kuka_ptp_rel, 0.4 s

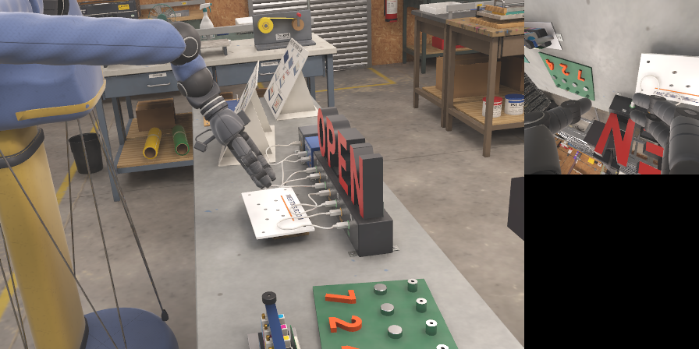R joints 76 93 -88 123 -61 -37 22, 606 -690 193, 48 -33 -81, 9 94 -33, 64, tips 0 -44 171, 15 43 172, -15 43 172. Torso joints 852. Base. Camera 497 -1860 673, 8 93 -37, 99 -12 -8

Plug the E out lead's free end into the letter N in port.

PTP_REL {A1 -0.05, A2 -0.17, A3 -0.01, A4 -0.05, A5 -0.01, A6 -0.10, A7 0.11}
